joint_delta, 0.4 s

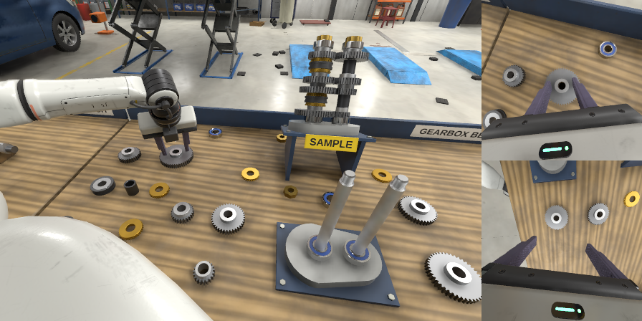R joints 99 22 -87 60 -86 99 -71, 585 -168 141, 0 0 -100, 94 34 0, 128. L joints 99 87 -106 108 -119 79 83, 432 561 35, 24 38 -89, 85 -53 0, 54. Torso joints 316. Base. Head 40 40. Camera 135 55 455, 58 49 -65, 65 -76 0

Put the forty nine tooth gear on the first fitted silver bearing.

L496500498499498495502460 B500500500
